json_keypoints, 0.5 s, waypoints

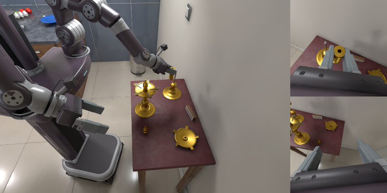R 366 -216 380, 74 24 -63, 51 -81 28, 94. L 576 242 258, 69 43 -58, 54 -84 1, 27. Base. Camera 554 -465 795, -12 66 -74, 98 19 1
{"right": {"points": [277.5, -245.6, 455.6, 336.8, -169.8, 364.0, 394.9, -262.7, 395.7]}, "left": {"points": [493.5, 191.0, 327.6, 588.9, 222.7, 258.0, 564.0, 262.0, 257.3]}, "base": [0.0, 0.0, 0.000]}

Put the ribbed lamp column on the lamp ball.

{"right": {"points": [277.1, -245.4, 455.9, 336.6, -169.8, 364.3, 394.5, -262.7, 396.2]}, "left": {"points": [451.8, 225.4, 333.6, 540.3, 267.0, 263.4, 529.8, 284.1, 263.2]}, "base": [0.1, -0.1, 0.000]}
